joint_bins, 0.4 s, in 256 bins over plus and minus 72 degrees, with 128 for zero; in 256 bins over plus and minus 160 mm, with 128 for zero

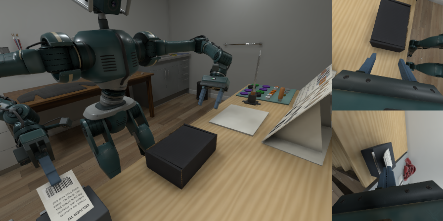R joints 93 110 -126 138 6 -32 -16, 372 -387 927, 82 1 -57, 57 0 82, 0. L joints 92 58 -101 102 117 -57 -54, 464 176 960, 3 -56 -83, -100 -4 -1, 62. Torso joints 403. Base. Camera 773 -396 1224, -64 65 -41, 73 68 -5

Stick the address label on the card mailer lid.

123 120 151 133 153 115 119 0 128 128 128 128 128 128 128 145 128 128 128 128
